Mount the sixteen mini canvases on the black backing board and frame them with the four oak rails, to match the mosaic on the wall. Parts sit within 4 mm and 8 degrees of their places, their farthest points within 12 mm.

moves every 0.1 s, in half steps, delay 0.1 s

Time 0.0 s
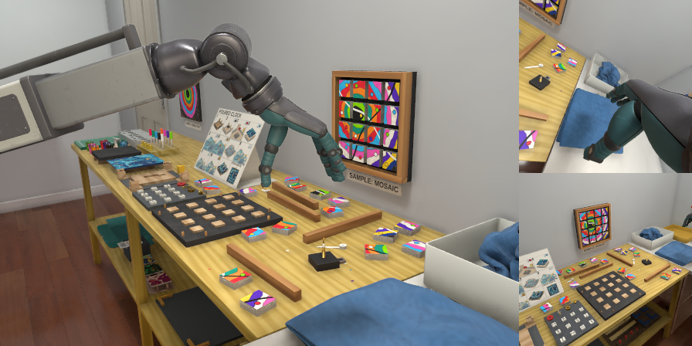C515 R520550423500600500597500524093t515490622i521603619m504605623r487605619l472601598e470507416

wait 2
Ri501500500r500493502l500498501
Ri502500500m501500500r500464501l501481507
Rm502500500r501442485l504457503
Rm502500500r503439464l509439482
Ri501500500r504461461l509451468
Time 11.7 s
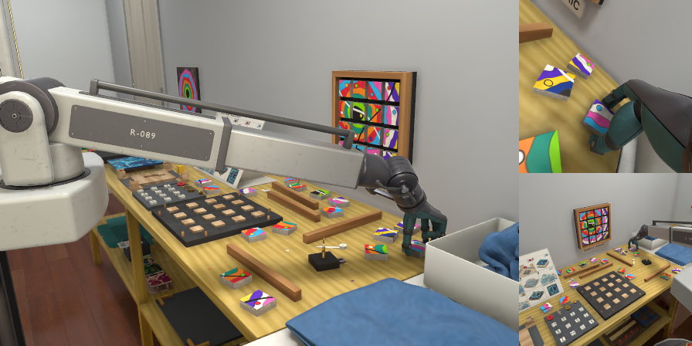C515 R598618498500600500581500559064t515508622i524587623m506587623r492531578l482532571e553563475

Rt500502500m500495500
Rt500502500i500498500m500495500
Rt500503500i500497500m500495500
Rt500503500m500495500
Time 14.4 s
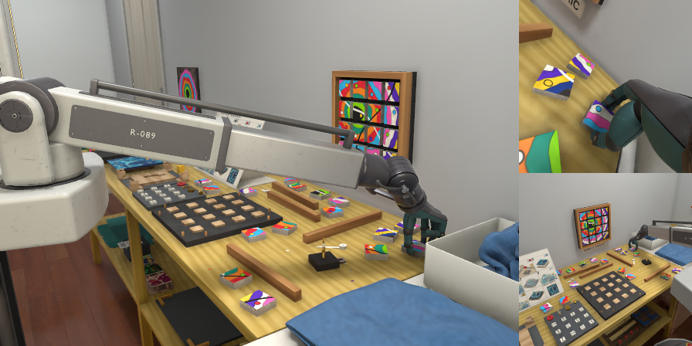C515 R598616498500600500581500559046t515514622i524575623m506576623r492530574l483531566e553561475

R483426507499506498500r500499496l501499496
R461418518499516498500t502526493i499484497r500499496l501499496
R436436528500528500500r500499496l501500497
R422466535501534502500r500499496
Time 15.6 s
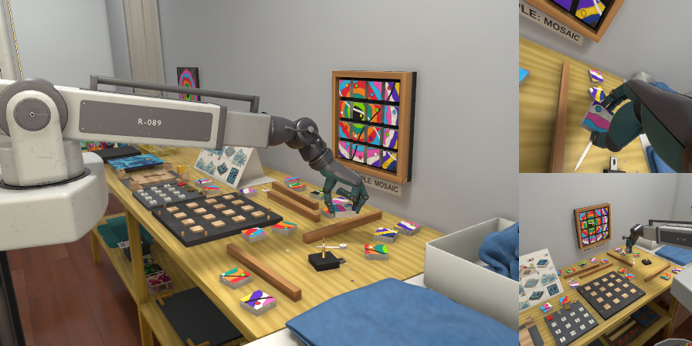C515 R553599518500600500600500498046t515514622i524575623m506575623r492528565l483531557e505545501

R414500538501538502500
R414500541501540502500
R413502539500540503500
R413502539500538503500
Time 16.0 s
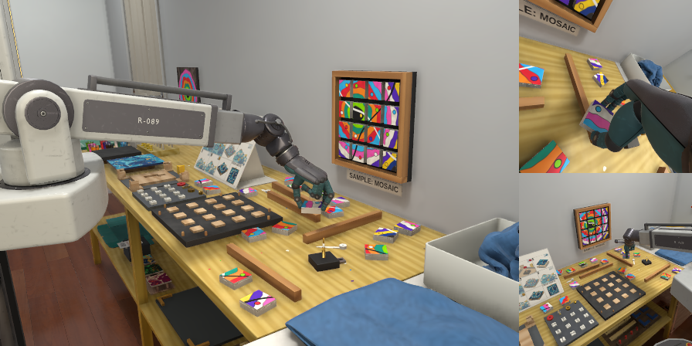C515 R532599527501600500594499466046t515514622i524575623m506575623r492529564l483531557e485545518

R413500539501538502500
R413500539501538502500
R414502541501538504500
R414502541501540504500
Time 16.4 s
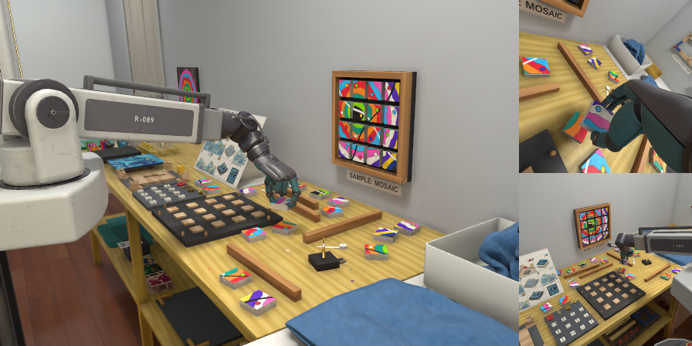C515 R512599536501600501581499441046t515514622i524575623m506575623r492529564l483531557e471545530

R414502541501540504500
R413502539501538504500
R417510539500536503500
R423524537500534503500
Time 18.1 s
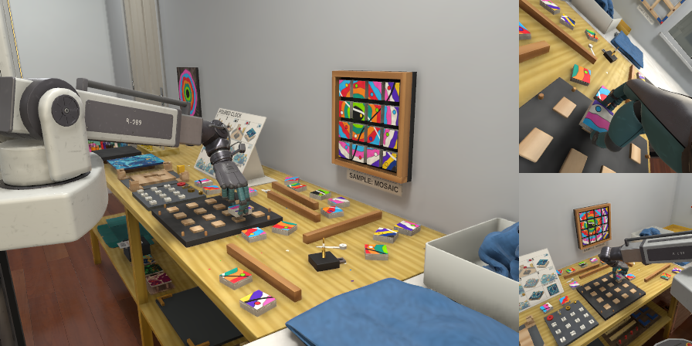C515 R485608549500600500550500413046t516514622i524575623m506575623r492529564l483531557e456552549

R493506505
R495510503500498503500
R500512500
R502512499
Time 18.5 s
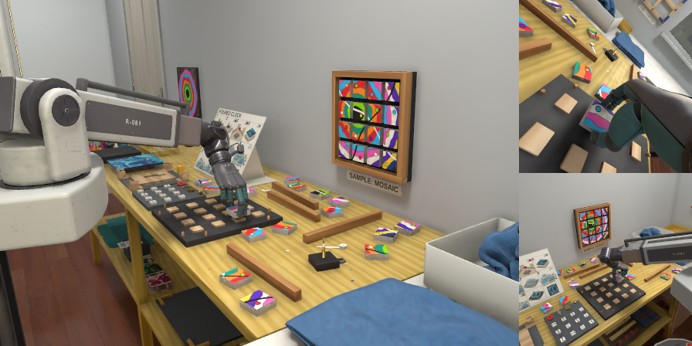C515 R484609550499600500551501414046t516514622i524575623m506575623r492529564l483531557e455553549

R502512499
R502512499
R502512499
R502510499
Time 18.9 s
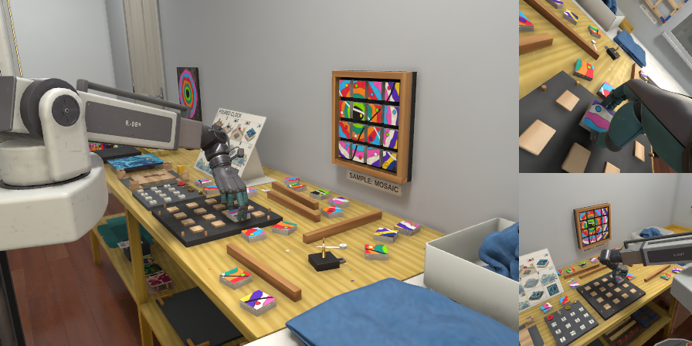C515 R484612550499600500551501414046t516514622i524575623m506575623r492529564l483531557e455555549

R502508499
hold
hold
hold
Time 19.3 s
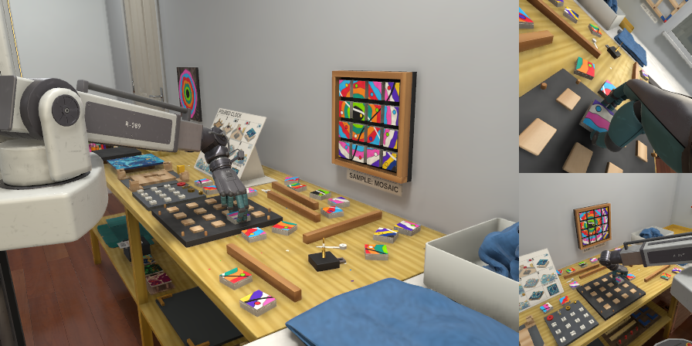C515 R484614549499600500551501414046t516514622i524575623m506575623r492529564l483531557e455557550

R502502499t501513498i499491499m500494499r500500499
Rt500499500i500499500m500499500r500500501l500500501
Ri500501500m500501500r499500500l499500500
R503498500r500500499l501500500
R503494500t500499500i500501500m500501500r500500499l501500500
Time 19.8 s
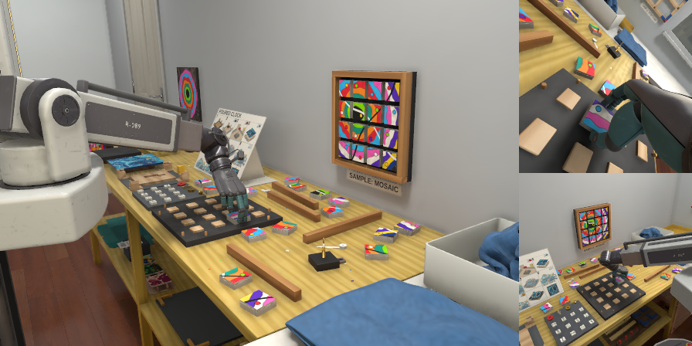C515 R484614549499600500551501414049t516513623i524576623m507577623r492529565l482531557e455557549

R503490498i500501500m500501500l501500500
R503480498t500495500i500505500m500505500r500500501l500500501
R502470496t500494500i500509500m500508500r500501507l500500502
R510474486495500496500t499494500i499510500m500509500r500501506l500500508
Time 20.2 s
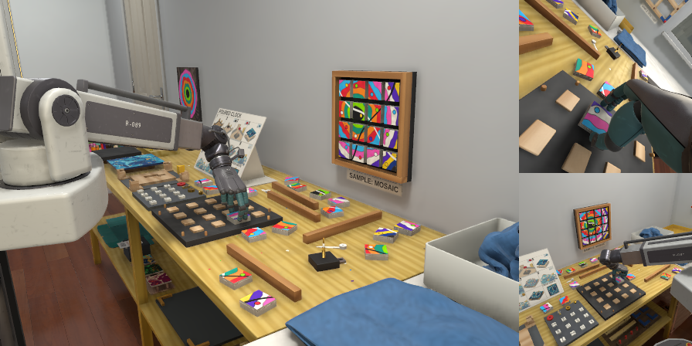C515 R484611550499600500551501414053t516511623i524579623m507579623r492529564l482531557e455555549

R518484473491500494500t499498500r499502509l500500510
R522496462487500492500r499502507l500501510
R522504462487500492500r500501503l500500505
R516508477491500494500m500501500r500501503l500501502
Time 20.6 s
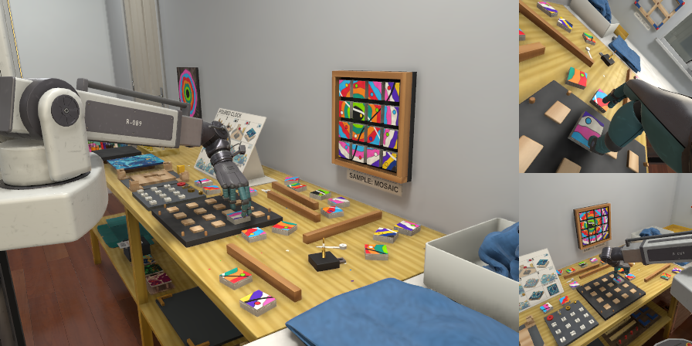C515 R487608544503600495551494414067t515506623i523589623m507587623r491531575l482531566e456553547

R508512490l500501502
R503518498
R502520499l500501502
R502524499t500501500l500501502
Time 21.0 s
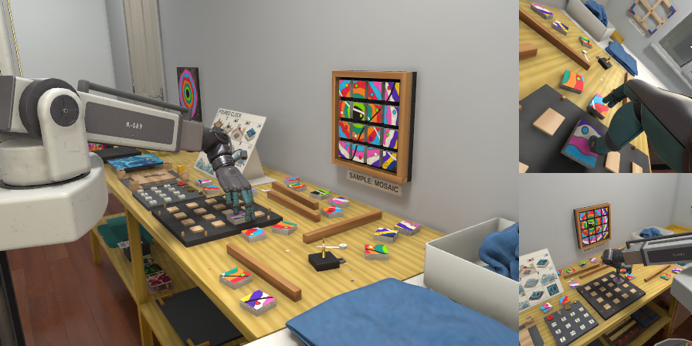C515 R489610541505599491551490415067t515506622i523589623m507588623r491532578l482532569e457556546

R502528499
R503528498
Rt500498501
hold
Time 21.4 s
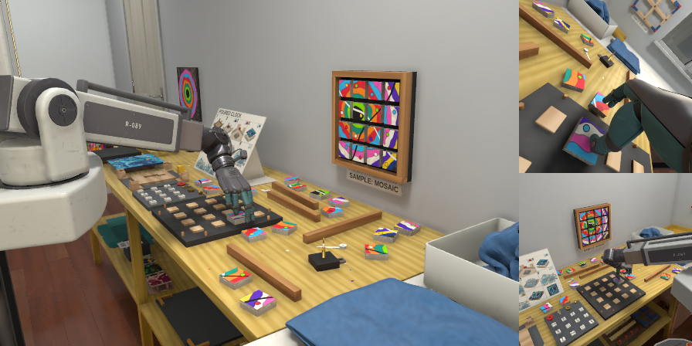C515 R488610542504600494551493414065t515509621i523589623m507588623r491532578l482532570e457556545

R503526498
Rt500497502
Rt500496502
R503518498t500492502i500503500m500503500
R503496498t501491502
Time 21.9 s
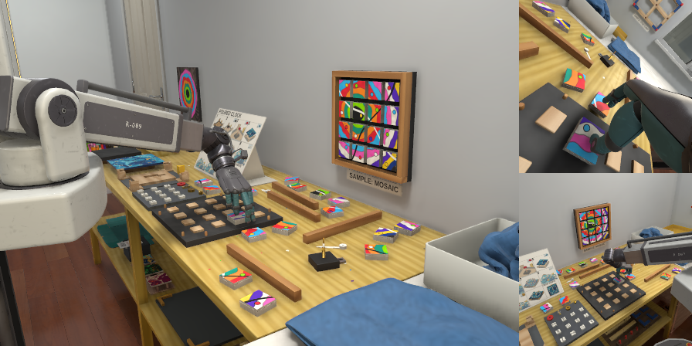C515 R488610542504600495551494414065t515509621i523589623m507588623r491532578l482532570e457556545

R509472499493496497500
R532450497496486498500
R554448494500478500500t500502499
R569470490504472502500
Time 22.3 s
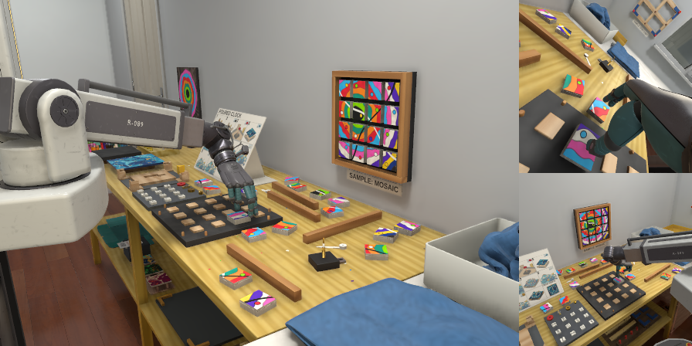C515 R492605541505600493555492417076t516500623i523591622m507591623r491532578l482532570e458551544

R575490491505468504500t499503499
R574500490505466504500
R571508489505466504500
R564526490505470504500
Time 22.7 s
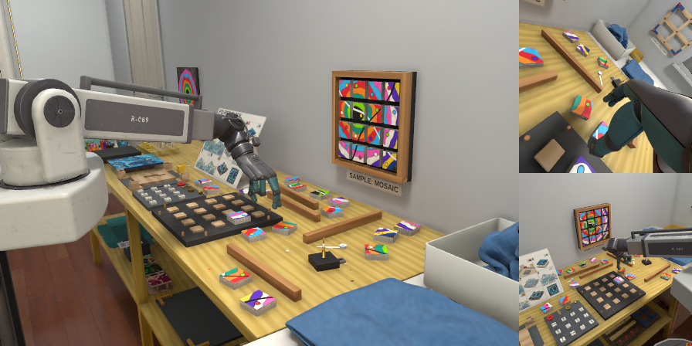C515 R506601540502600497572496431073t515503622i523591622m507591623r491532578l482532570e467547538

R552540490505476504500
R533544494504484502500
R515536497
R505520497
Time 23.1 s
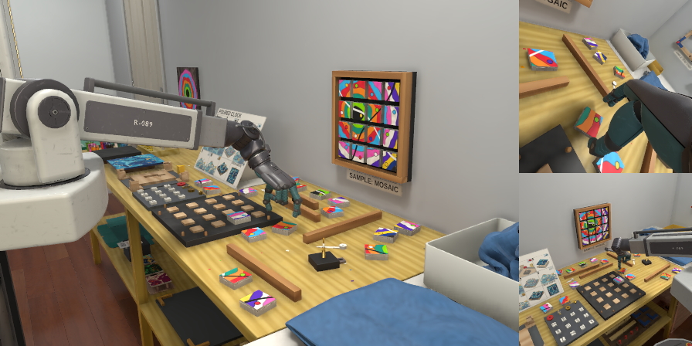C515 R517608538500600500584500445073t515503622i523591622m507591623r491532578l482532570e475552532

hold
hold
R502514499i500499500
R502528499t500504500i500496501m500496500
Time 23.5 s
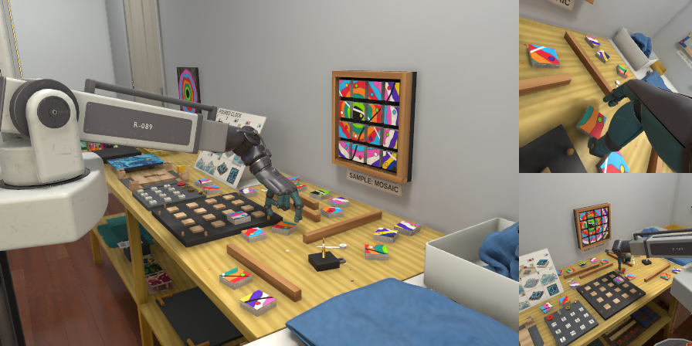C515 R517610538500600500584500446073t515503622i523591622m507591623r491532578l482532570e476554532

R502532496t500505500i500495501m500495500
R502526496i500493500
R502520499t500503500i500497500m500495500
R502516499t500502500i500498500m500495500
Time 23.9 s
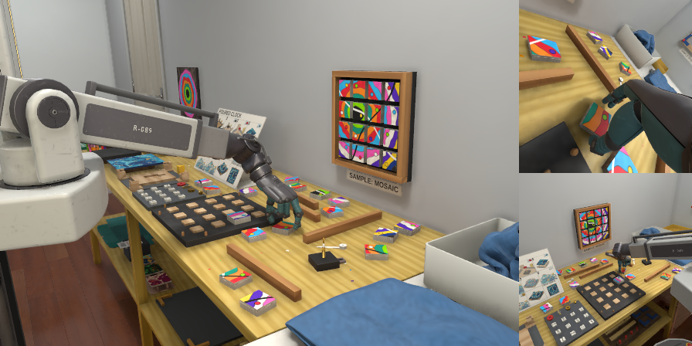C515 R518616538500600500584500446064t515507622i523586623m507587623r491532578l482532570e476559532

R502510499t500502500i500496500m500495500
Rt500503500m500495500
Rt500504500m500495500
Rt500504500i500497500m500495500
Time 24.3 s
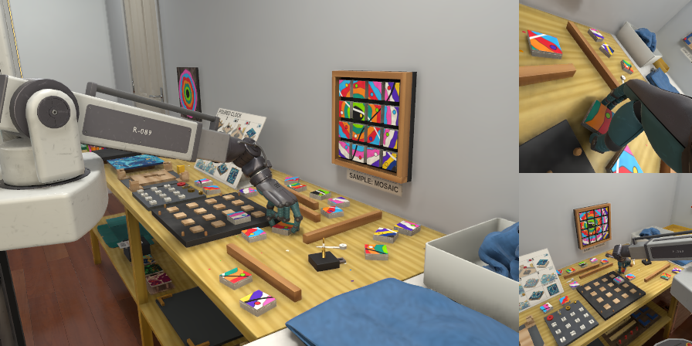C515 R517618538500600500584500446056t515510622i523581623m507581623r491532578l482532570e476561532

Rt500504500i500496500m500494500
Rt500504500m500494500
Rt500499500i500496500m500500499
Ri500495500
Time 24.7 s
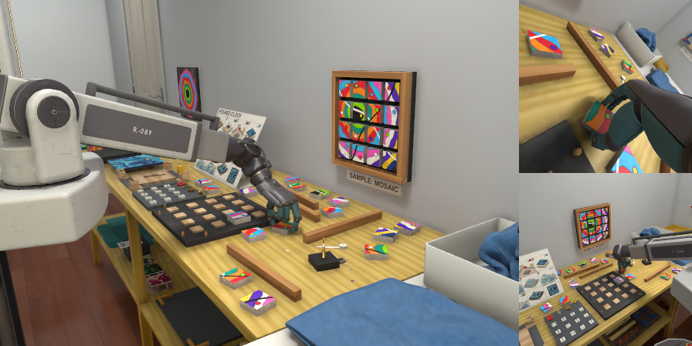C515 R517618538500600500584500446049t515513622i523578623m507576624r491532578l482532570e476561532

Rt500501500i500499500m500498500
Rt500512498i500496499m500493499r500499498l501500499
Rt501521496i499492499m499489498r500499496l501499496
Rt502527493i499487498m499486496l502499496
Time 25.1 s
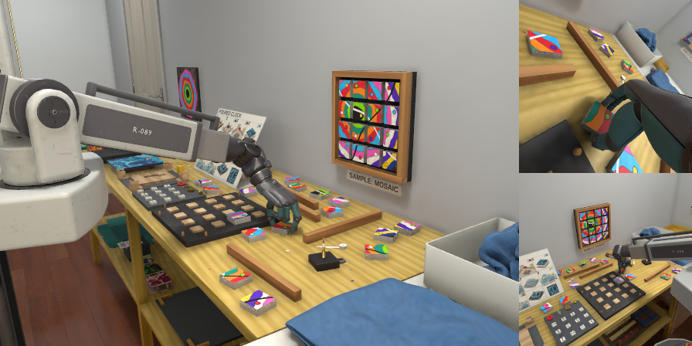C515 R517618538500600500584500446048t515513622i524576623m507576623r491532578l482532570e476561532

Rr500499496l502499496
R502496499i499486498m500485496r500499496l502500496
R502472499t501525494r500499496l501499496
R503444500500498500500r500499496l501499496
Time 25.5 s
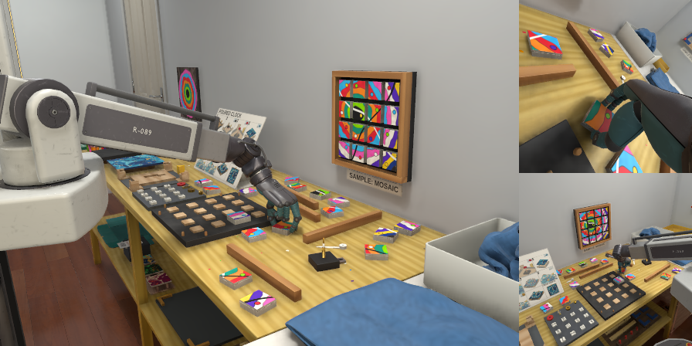C515 R517618538500600500584500446046t516515622i524576623m506576623r492530574l483531565e476561532

R501422509500490500500r500499496l501499496
R501416519500478500500
R501442526500468500500r500499496l500500498
R502474530500464500500
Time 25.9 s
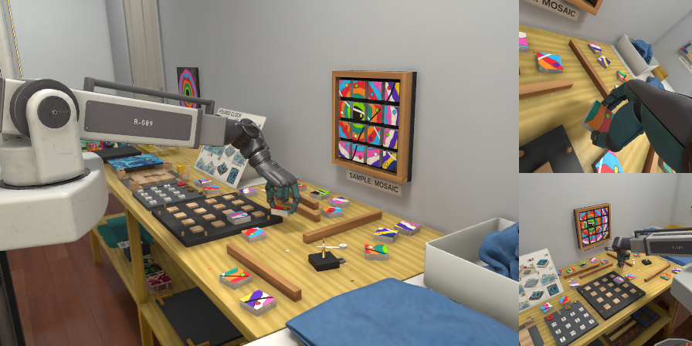C515 R517601541500600500589500455046t515515622i524576623m507576623r492529569l484530559e474546531

R499492533500462500500r500500496l500501499
R497498534500462500500
R496500532500462500500
R494500533502462499500r500500496l500500499
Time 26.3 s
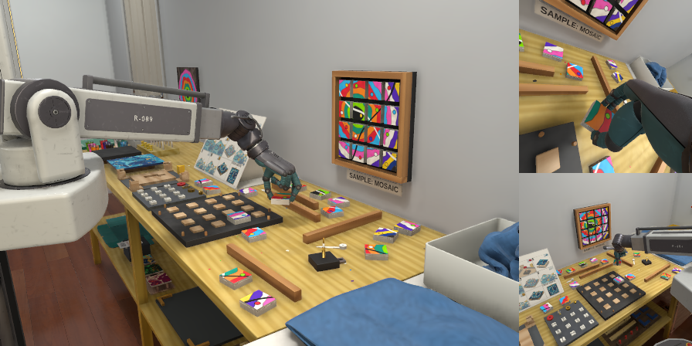C515 R517600547500600499598500478046t515515622i524576623m507576623r492529566l483531558e472545531

R494500533502462499500
R491500533501462502500
R490500531501462502500
R490500531503462500500
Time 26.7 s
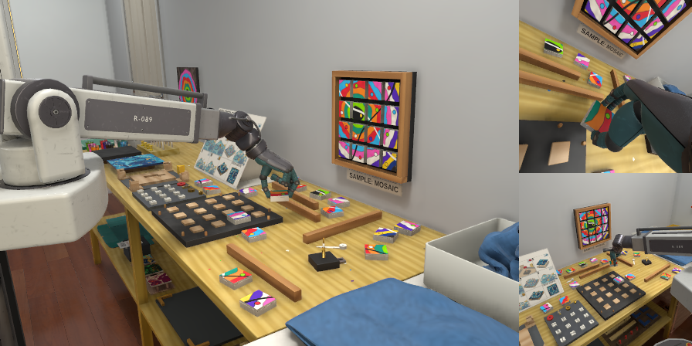C515 R515600555500600499600500507046t515515622i524576623m507576623r492529564l483531556e471545531

R489500532502462499500
R487500531500462500500
R485500530501462502500
R485498530503462500500
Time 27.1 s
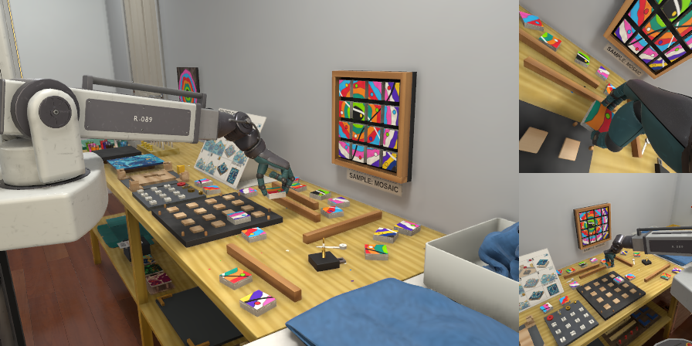C515 R512600562501600499594500535046t515515622i524576623m507576623r492529564l483531556e471545530

R484498529503462500500
R482500527501462502500
R482500527501462502500
R482500527501462502500
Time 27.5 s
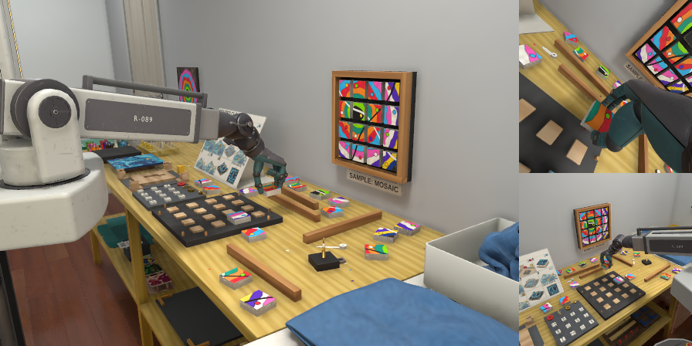C515 R508600569501600500580500560046t515515622i524576623m507576623r492529564l483531556e471545530

R480500524501462502500
R479500522501462502500
R477500523500462500500
R477500523500462500500
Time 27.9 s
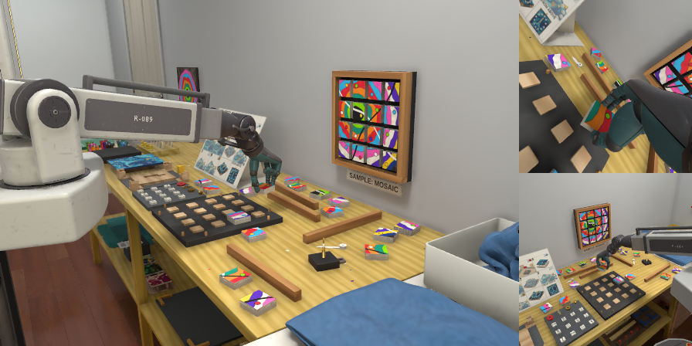C515 R503600574501600500559500581046t515515622i524576623m507576623r492529564l483531556e473545531

R478500521501460502500
R477500519501460502500
R478500518501462502500
R477500516500462503500
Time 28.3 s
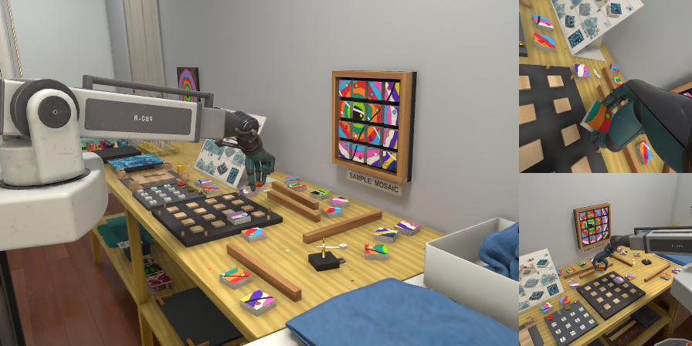C515 R498600579501600500533500594046t515515622i524576623m507576623r492529564l483531556e475545533

R476500514500462503500
R476500514501462502500t503525494m499484495
R476500512501462502500
R476500512500462500500
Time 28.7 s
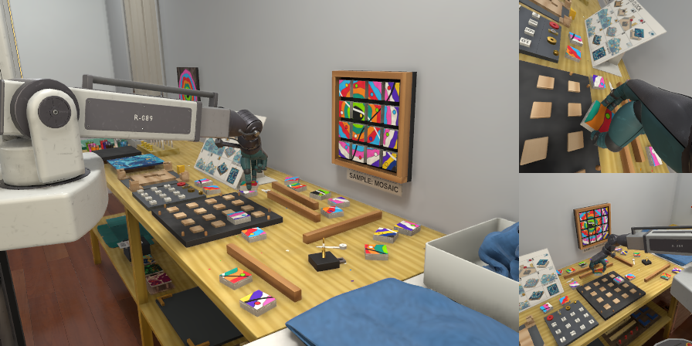C515 R492600584501600500501500600046t516515622i524576623m507576623r492529564l483531556e478546537

R476500512500462500500
R477500509500462503500
R479500508500462503500
R479502508501462502500
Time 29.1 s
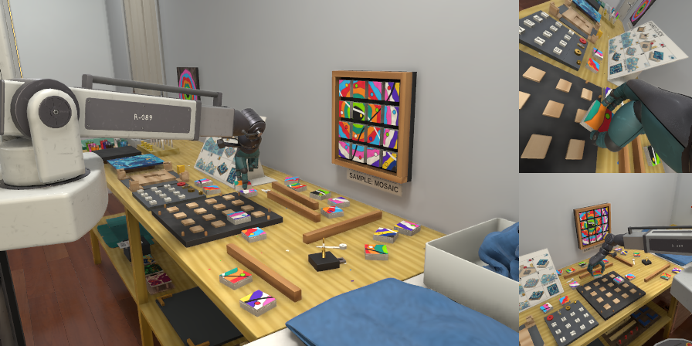C515 R487600586501600500476500597046t517515622i524576623m507575623r492529564l483531556e480546540

R479512505500464500500
R482524503498466501500t500525493
R488536501498476501500
R496542501501488502500
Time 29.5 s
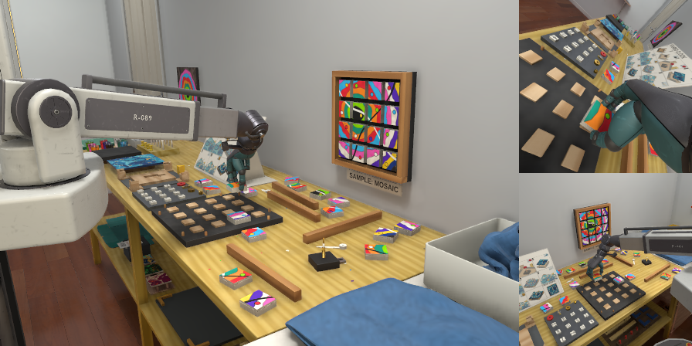C515 R482602587501600500451500587046t516515622i524576623m507575623r492529564l483531556e482548545

R499528498
hold
R503500498
hold
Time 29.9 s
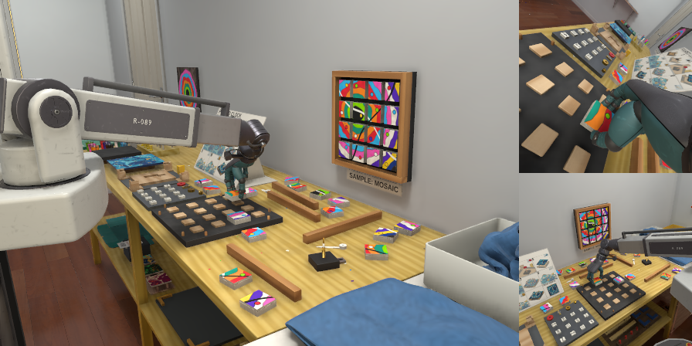C515 R481608587500600501446499584046t516515622i524576623m507575623r492529564l483531556e483553546

hold
R507502503
R511504505499498498500
R510506503
R503508500
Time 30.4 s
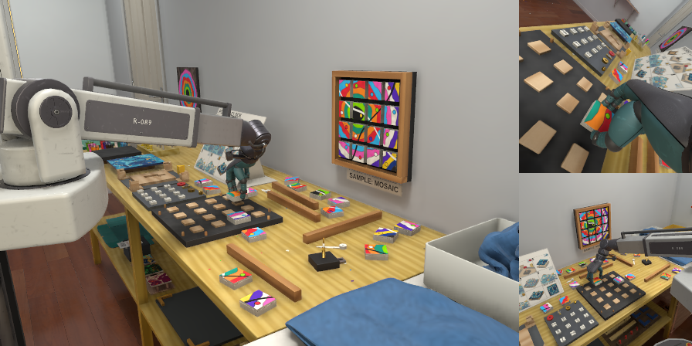C515 R482609588501600500446500584046t516515622i524576623m507575623r492529564l483531556e484554547

R502510499
R502512499
R502512499
R502510499
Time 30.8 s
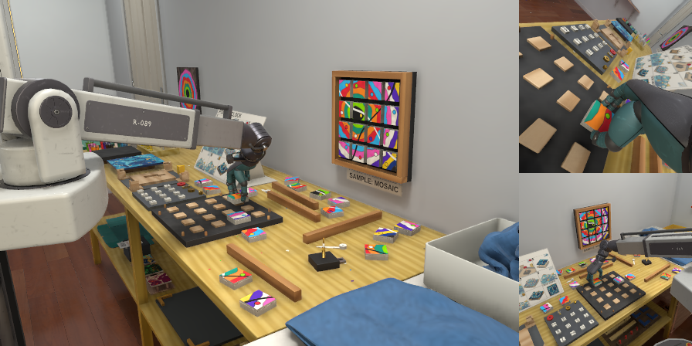C515 R482612588501600500446500584046t516515622i524576623m507575623r492529564l483531556e484556548

R502508499
R502508499
hold
hold
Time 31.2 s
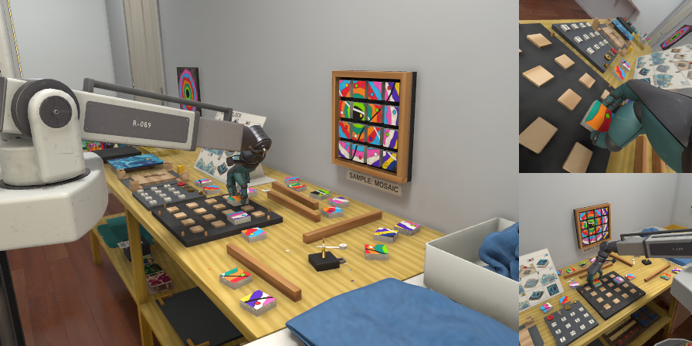C515 R482613588501600500446500584046t516515622i524576623m507575623r492529564l483531556e484557548

hold
Rt500514498i499492500m500491498r500500499
Rt500501500i500499500m500499500r500500499
R502500499t500499500i500501500m500501500r499500500
R503498498r499500500
R503496498t500500499i500501500m500501500r500500499
R502490499t500499500i500501500m500501500r500500499
R502478499t500495500i500504500m500504500
